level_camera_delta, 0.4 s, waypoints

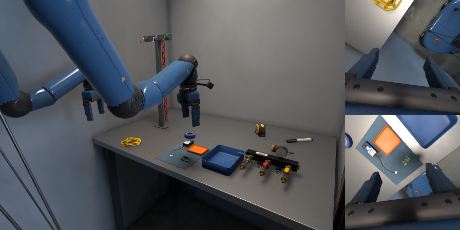R 68 263 802, 7 99 10, 32 7 -94, 92. L -380 276 948, 3 100 2, -19 2 -98, 94. Base. Camera 457, -1 29 96, 100 3 0

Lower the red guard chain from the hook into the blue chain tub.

R445439553523559501484 L499499499500500500500 B500500500
